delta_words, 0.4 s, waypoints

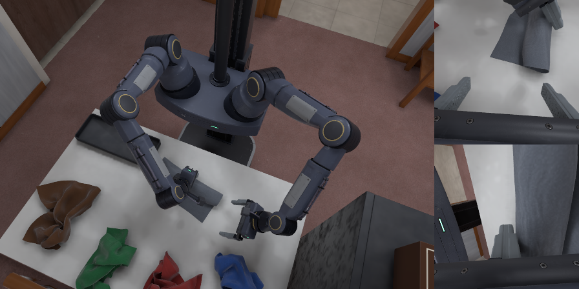R -34 1108 456, 33 71 63, -33 71 -63, 0. L 93 1084 285, -66 71 26, 36 0 93, 110. Base. Camera 1940, 4 88 47, 100 -5 0

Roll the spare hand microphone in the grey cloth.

R left 9 up 6 near 19 L right 0 B500500500
